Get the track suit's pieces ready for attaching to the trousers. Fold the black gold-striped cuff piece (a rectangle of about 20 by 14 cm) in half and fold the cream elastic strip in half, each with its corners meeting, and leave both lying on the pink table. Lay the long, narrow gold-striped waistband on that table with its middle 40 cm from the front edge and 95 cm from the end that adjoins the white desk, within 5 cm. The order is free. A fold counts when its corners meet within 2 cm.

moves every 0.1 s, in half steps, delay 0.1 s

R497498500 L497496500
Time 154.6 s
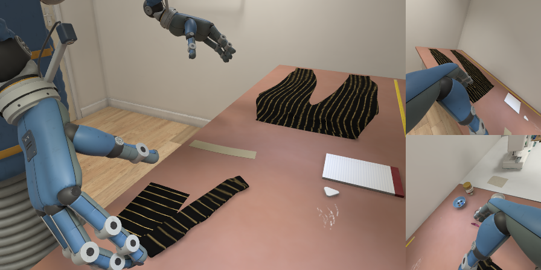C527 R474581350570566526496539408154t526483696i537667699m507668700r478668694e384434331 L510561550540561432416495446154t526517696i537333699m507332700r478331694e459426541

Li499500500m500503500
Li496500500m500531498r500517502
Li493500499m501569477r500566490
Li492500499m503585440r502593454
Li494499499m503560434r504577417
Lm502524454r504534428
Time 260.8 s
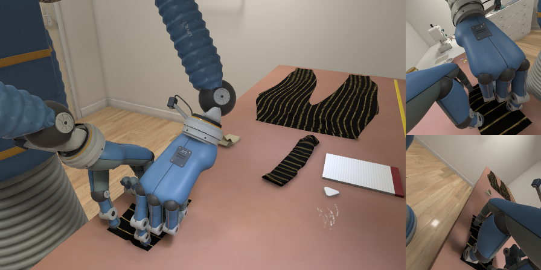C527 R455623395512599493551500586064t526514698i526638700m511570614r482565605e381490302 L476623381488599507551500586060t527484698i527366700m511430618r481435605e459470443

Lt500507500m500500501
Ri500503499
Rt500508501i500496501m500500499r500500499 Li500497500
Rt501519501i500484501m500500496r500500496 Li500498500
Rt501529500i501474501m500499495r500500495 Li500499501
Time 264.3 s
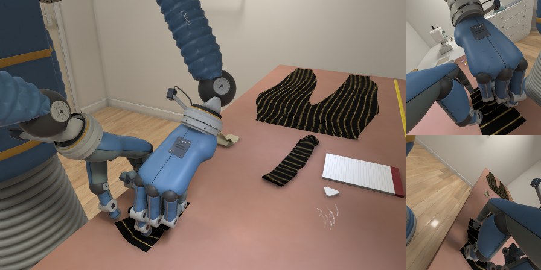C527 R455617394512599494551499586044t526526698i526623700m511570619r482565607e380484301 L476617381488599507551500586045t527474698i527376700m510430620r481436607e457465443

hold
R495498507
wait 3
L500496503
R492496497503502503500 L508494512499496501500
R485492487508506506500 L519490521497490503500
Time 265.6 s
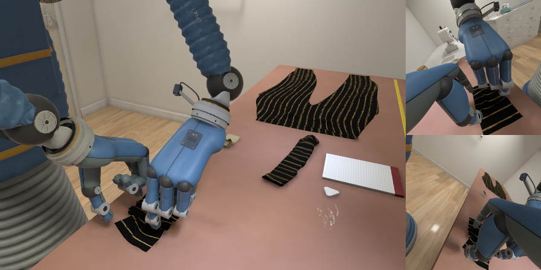C527 R452615390507600501556495582045t526526698i527623700m511570619r482565607e376480299 L481615386484599504544504590045t527474698i527376700m510430620r481436607e461464449

R459474432533528521500e358616408 L560476570492464515500e556508584
R462474432535530523500e359616421 L550476568492460515500e549500585
R470478441530534518500 L533480559494458511500e540492578
R479482454525538512500 L517484550495458510500
R489486467515540508500 L506490538497460506500
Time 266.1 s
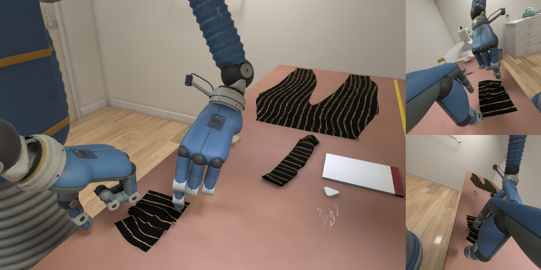C527 R445611379497598520571488570045t526526698i527623700m511570619r482565607e353495284 L491611397476597494522511597045t527474698i527376700m510430620r481436607e471462465

R494492479510542505500 L497492532497464506500
R496492496507536505500 L496492528498468504500
R497494508506530503500e598354565 L493494525498474504500
R499492501501524504500e624342595 L495494521498478504500
R499492493498522504500e618358601 L494496517498482504500
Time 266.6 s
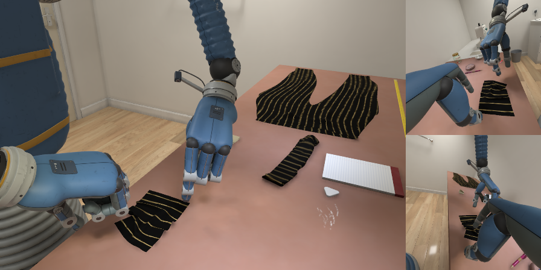C527 R444609375500595530585484550045t526526698i527623700m511570619r482565607e353481285 L492610402474596487499513599045t527474698i527376700m510430620r481436607e474457477

R501492486497520506500e593394588 L492496515498482504500
R500494489498522504500 L491496517500480503500
R503496492500530506500 L485496519498472504500
R507496496501538504500 L482498522498466504500
R510498496501546504500 L478500523497460506500e521508576
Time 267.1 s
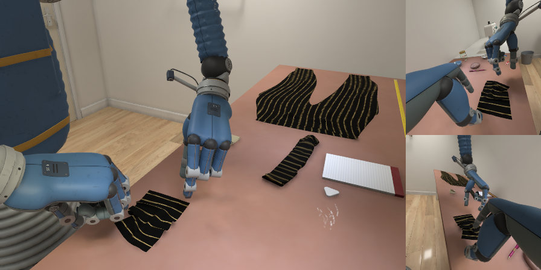C527 R445608373505595532593484533045t526526698i527623700m511570619r482565607e370459300 L491610405474595482484514598045t527474698i527376700m510430620r481436607e476455484

R513500499501548504500 L477502522497458506500
R513504499503550506500 L475504517498458507500
R515508502503550506500 L473504515501458507500
R515510502503550509500 L470506509504458507500
R518510505503548509500 L470508506505458509500
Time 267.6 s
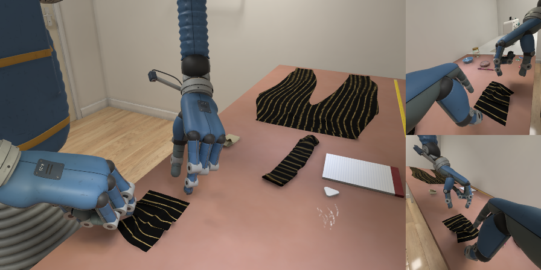C527 R448608373512594532599486502045t526526698i527623700m511570619r482565607e381452314 L487610408477594474457514589045t527474698i527376700m510430620r481436607e478454495

R517512509503548509500 L469512504508458509500
R519512512503548509500 L469514502507458507500
R519516515504550507500 L469514499507458507500
R519516515504550507500 L468516497507458507500
R521518516504550507500 L468516497507458507500
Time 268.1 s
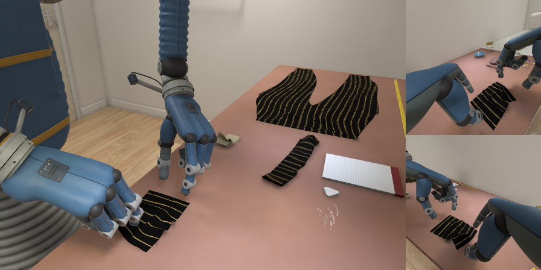C527 R453611373518594530595492470045t526526698i527623700m511570619r482565607e392451327 L482613408479593471433508574045t527474698i527376700m510430620r481436607e474451482

R521516516504548507500 L469516496507460507500
R521516516503546509500 L470514497507462507500
R518514516504540507500 L473512498505466506500
R514512515503532506500 L477508496504474504500
R509508513501522504500 L482506498503482503500
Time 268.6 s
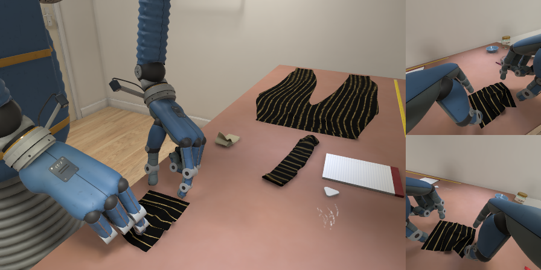C527 R457614374522594527581498441045t526526698i527623700m511570619r482565607e401453341 L477616408483593469416502554045t527474698i527376700m510430620r481436607e467451467

R503504509500514503500
hold
R498498504500502500500
hold
hold
